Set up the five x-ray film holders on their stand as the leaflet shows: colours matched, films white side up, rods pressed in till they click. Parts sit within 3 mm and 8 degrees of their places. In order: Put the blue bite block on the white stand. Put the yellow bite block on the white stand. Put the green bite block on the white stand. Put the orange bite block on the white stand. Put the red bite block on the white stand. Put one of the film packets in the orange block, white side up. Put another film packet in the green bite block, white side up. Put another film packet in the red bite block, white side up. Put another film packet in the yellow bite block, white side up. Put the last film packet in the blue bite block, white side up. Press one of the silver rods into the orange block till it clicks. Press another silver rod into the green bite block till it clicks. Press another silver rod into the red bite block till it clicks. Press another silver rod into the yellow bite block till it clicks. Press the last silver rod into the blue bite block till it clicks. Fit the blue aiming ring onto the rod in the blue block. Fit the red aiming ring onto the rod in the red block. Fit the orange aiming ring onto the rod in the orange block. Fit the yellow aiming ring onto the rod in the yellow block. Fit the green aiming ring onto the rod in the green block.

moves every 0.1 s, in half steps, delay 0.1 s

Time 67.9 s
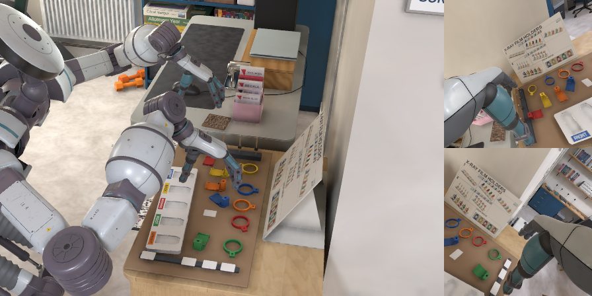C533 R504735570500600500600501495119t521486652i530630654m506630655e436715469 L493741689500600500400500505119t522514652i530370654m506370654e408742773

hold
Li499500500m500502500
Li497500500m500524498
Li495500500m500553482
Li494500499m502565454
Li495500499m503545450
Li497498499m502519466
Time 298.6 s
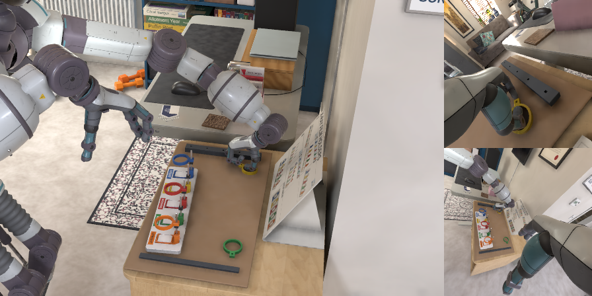C533 R450676522500600500575500566119t521486652i530630654m506630655e348662440 L533805683498600502587503451011t524464633i526419635m509446593e465697698

Lt500494500i500505500
Lt500495500i500505500
Li501505500
Lt500502499i500501499
Lt500499498i500503498m500500498
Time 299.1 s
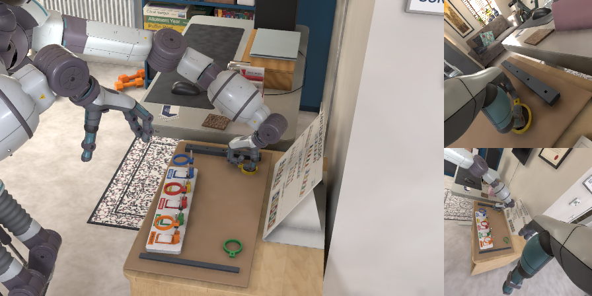C533 R450676522499600500575500566119t521486652i530630654m506630655e348662440 L533805683498600502587503451005t524461634i526423636m509446593e465697698

Lt501496497i501505497m500501496
Lt501495498
Lt501494498i501506498m500500496
Lm500500496
Lm500500496
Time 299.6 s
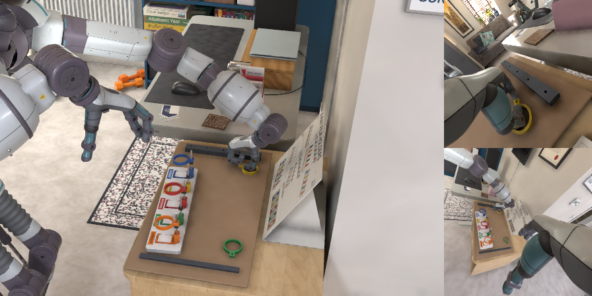C533 R450676522499600500575500566119t521486652i530630654m506630655e348662440 L533805683498600502587503451005t524461633i527425635m509446587e465697698

Lm500500496
Lm500500496
L500496500
L500472500m500499497
L500448500500502500500
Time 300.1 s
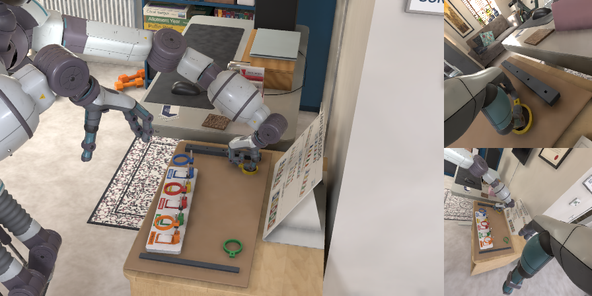C533 R450676522499600500575500566119t521486652i530630654m506630655e348662440 L533804683498600502587503451005t524461633i527425635m509446582e465696699

L500432500498512499500
L495430496500528500500m500499498
L487428489500552500500
L478428479500574500500e494414549
L464434468502588501500
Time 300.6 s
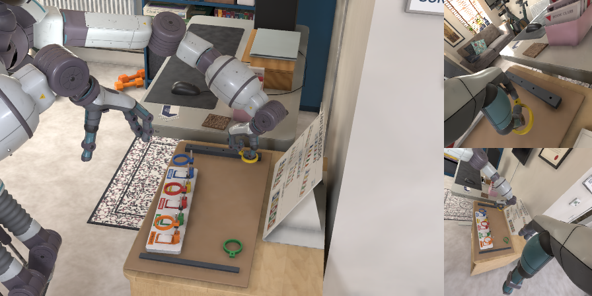C533 R450676522499600501575500566119t521486652i530630654m506630655e348662440 L531787681499600502571502430006t524461633i527425635m509444578e464679710

L451440457502594501500
L439456449501596503500
L434468445499596502500
L431482442500596500500
L431484442500598500500
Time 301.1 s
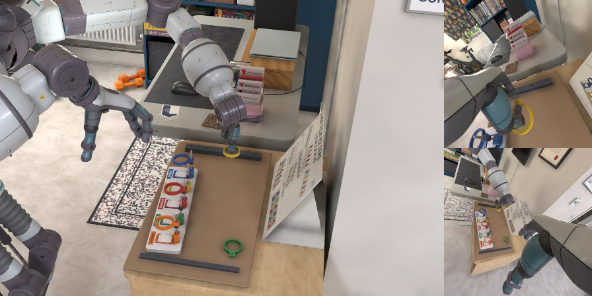C533 R450676522499600501575500566119t521486652i530630654m506630655e348662440 L517775670501600503494503400006t524461633i527425635m509444578e459662722

L429488441500598500500e469482553
L431486444498596499500e466486556
L429488443497596501500e458502564
L431488442497596501500e453510568
L434490445497592501500e451514568
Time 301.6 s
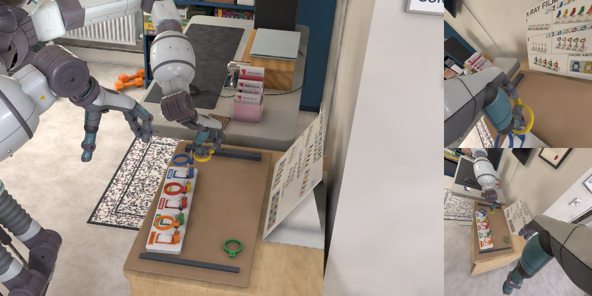C533 R450676522500600501575500566119t521486652i530630654m506630655e348662440 L499771654502600502419503441006t524461633i527425635m509444578e451660735

L439496451497586501500e451518566
L453498460496568499500e454528558
L468502472496548499500e459538549
L484508484496526501500e475530529
L491518495497510503500
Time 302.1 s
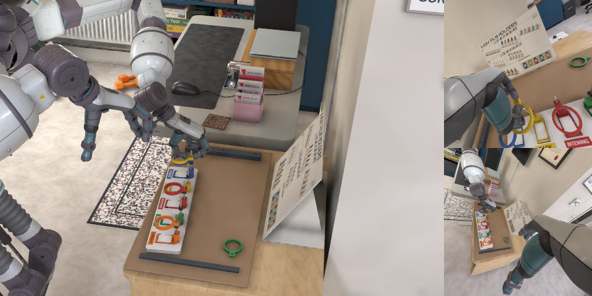C533 R450676522500600501575500566119t521486652i530630654m506630655e348662440 L486770644503600500400503499006t524461633i527425635m509444578e442666747

L501512498497502501500
hold
hold
hold
hold
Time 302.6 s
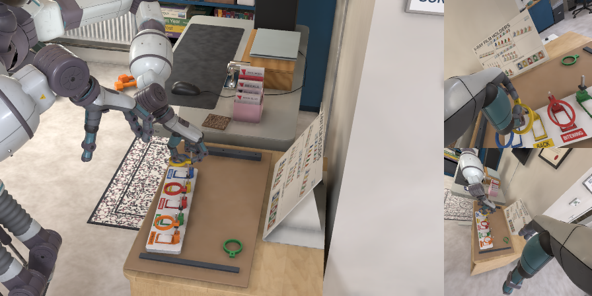C533 R450676522499600500575500566119t521486652i530630654m506630655e348663440 L486772643502600499400502501006t524461633i527425635m509444578e442667747

L497504501
L497506501
L497508501
L499508502
L499510502
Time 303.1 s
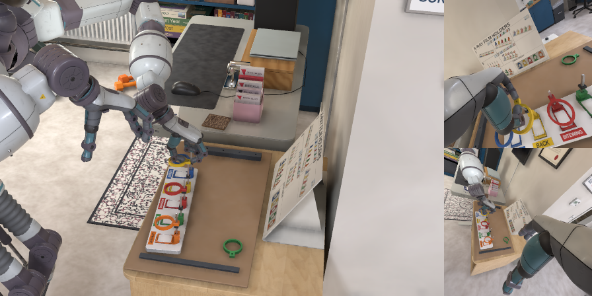C533 R450676522499600500575500566119t521486652i530630654m506630655e348663440 L485773643502600499400502501006t524461633i527425635m509444578e441668747

L500510500
L500512500
L500512500
hold
hold
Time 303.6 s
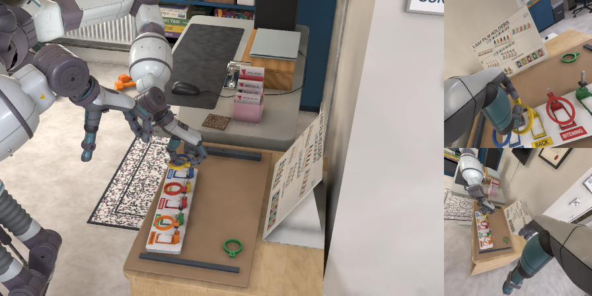C533 R450676522499600500575500566119t521486652i530630654m506630655e348663440 L485776643502600499400502501006t525461633i527425635m509444578e442669747

hold
L500524500499500502500
L502546501499500504500
L502552501501500504500
L502540501499500504500t500496499i501504498
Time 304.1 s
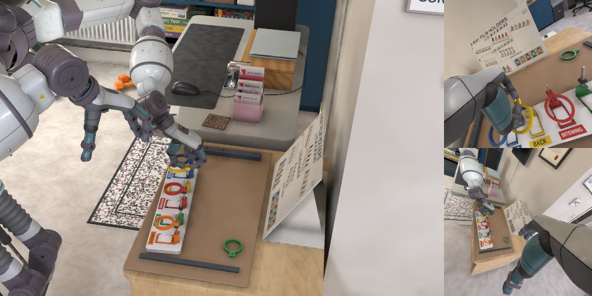C533 R450676522500600500575500566119t521486652i530630654m506630655e348663440 L485782643500600498400500501006t525461633i527425635m509444578e443673746

L501522498t500499500i500501500
L498508499t500501500i500499500
Le504496495
Lt500501500i500499500
Lt500501500i500499500
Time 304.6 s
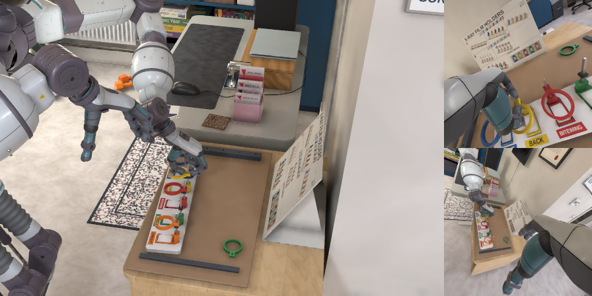C533 R450676522500600500575500566119t521486652i530630654m506630655e348663440 L485786643499600498400499501008t524462633i527423635m509444578e443674745

Lt500503500i499497500
Lt500504500
Lt501502500i500498500
Lt501500500i500499500m500501504
Lt500499500i500499500m500502508
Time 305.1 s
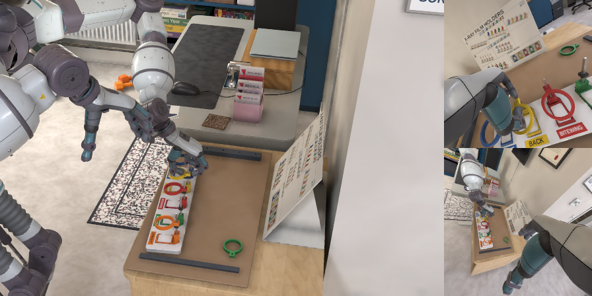C533 R450676522499600500575500566119t521486652i530630654m506630655e348663440 L485786643499600498400499501013t525466633i526420635m509444578e443674745

Lm500502509
Lm500500508
Lm500499506
hold
L500496500m500500502
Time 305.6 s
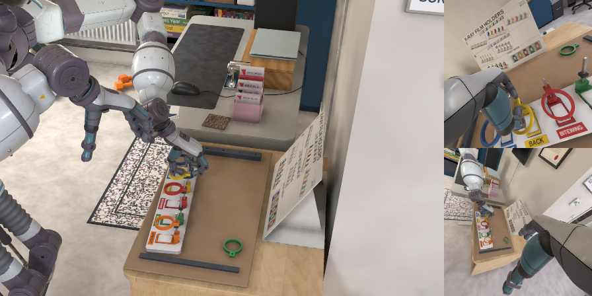C533 R450676522499600500575500566119t521486652i530630654m506630655e348663440 L485786643499600498400499501011t525465633i526419635m509446591e443674745

L500474500
L500452500500496500500m500500501
L501440496500484500500
L504444489500468500500
L513454475502446501500e548494441
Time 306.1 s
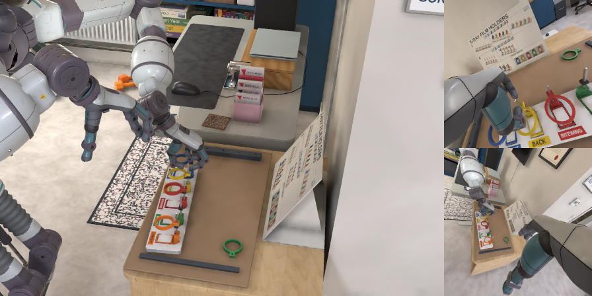C533 R450676522500600500575500566119t521486652i530630654m506630655e348663440 L485776643500600497400499493011t525465633i526419635m509446593e444670745

L521464459502424501500e574506405
L528480444502410501500e585524377
L530494438502406501500e581542365
L533498435504404501500e575534359
L533500435504404501500e569500346
